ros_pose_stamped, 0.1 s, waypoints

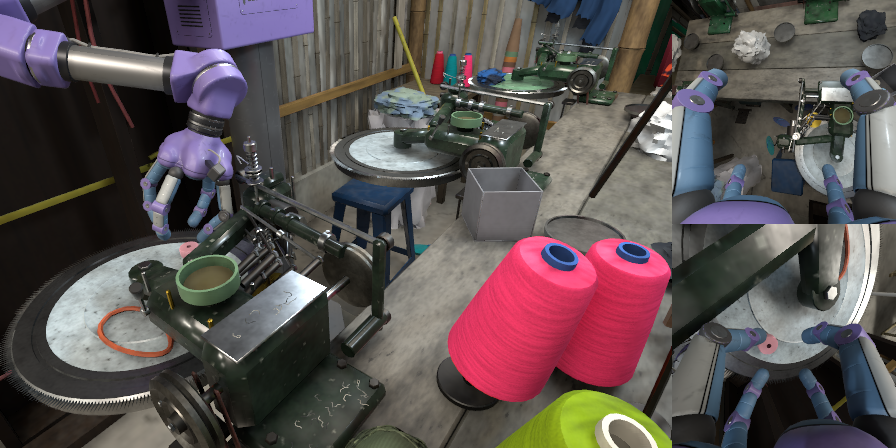R 266 -475 862, -17 -38 -91, -91 -29 29, 76, tips 0 -47 179, 47 0 179, 0 48 179, -48 0 179. L 473 417 1282, 54 20 -82, 62 -75 23, 195, tips 0 110 179, 110 0 179, 0 -110 179, -110 0 179. Camera 895 -852 1260, -50 70 -52, 82 57 -3
right_pose: {position: {x: 0.2664, y: -0.4748, z: 0.8620}, orientation: {x: 0.802, y: -0.559, z: 0.039, w: 0.209}}
right_gripper: {position: 0.0755}
right_thumb: {thumb_x: 0.0000, thumb_y: -0.0475, thumb_z: 0.1793}
right_index: {index_x: 0.0473, index_y: 0.0000, index_z: 0.1789}
right_middle: {middle_x: 0.0000, middle_y: 0.0476, middle_z: 0.1788}
right_ring: {ring_x: -0.0475, ring_y: -0.0001, ring_z: 0.1789}
left_pose: {position: {x: 0.4733, y: 0.4166, z: 1.2825}, orientation: {x: 0.886, y: 0.353, z: 0.301, w: 0.009}}
left_gripper: {position: 0.1954}
left_thumb: {thumb_x: 0.0000, thumb_y: 0.1098, thumb_z: 0.1788}
left_index: {index_x: 0.1099, index_y: 0.0000, index_z: 0.1788}
left_middle: {middle_x: 0.0000, middle_y: -0.1099, middle_z: 0.1788}
left_ring: {ring_x: -0.1099, ring_y: 0.0000, ring_z: 0.1788}

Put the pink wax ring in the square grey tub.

right_pose: {position: {x: 0.2617, y: -0.4804, z: 0.8346}, orientation: {x: 0.797, y: -0.563, z: 0.041, w: 0.216}}
right_gripper: {position: 0.0795}
right_thumb: {thumb_x: 0.0000, thumb_y: -0.0500, thumb_z: 0.1795}
right_index: {index_x: 0.0478, index_y: 0.0000, index_z: 0.1790}
right_middle: {middle_x: 0.0000, middle_y: 0.0481, middle_z: 0.1789}
right_ring: {ring_x: -0.0480, ring_y: -0.0001, ring_z: 0.1790}
left_pose: {position: {x: 0.4737, y: 0.4165, z: 1.2824}, orientation: {x: 0.886, y: 0.353, z: 0.301, w: 0.009}}
